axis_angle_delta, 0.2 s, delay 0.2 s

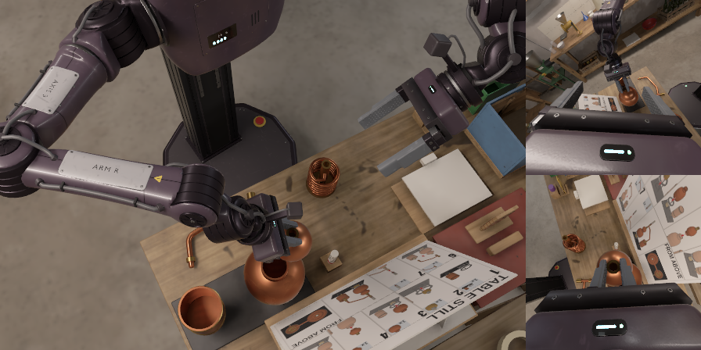R 529 -133 1078, 20 51 -84, 93 -36 0, 23. L 536 3 1331, -13 -84 -53, -78 42 -47, 110. Base. Camera 721 -323 2022, -32 21 -93, 56 83 -1

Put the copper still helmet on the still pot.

right position: 1.4 -4.9 -1.9; rotation: -0.83 -0.12 -0.54 0.2; gripper: 0.0
left position: 0.0 -0.1 0.0
base: 0.0 0.0 0.0
